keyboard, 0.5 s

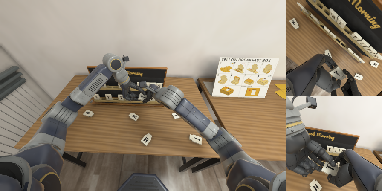R 12 427 393, -46 87 19, 21 -10 97, 24, tips 16 21 124, 15 73 125, 6 45 64, -10 43 57, -22 41 51. L -13 418 396, 82 56 -12, 54 -82 -20, 42, tips 16 -19 124, 24 -76 125, 6 -75 125, -10 -40 67, -21 -39 59. Base. Camera 1418, 0 72 69, 100 0 0

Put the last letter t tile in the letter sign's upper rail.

R> x15 L> x39 thumb 4 -31 -4 index -3 10 0 middle -2 8 0
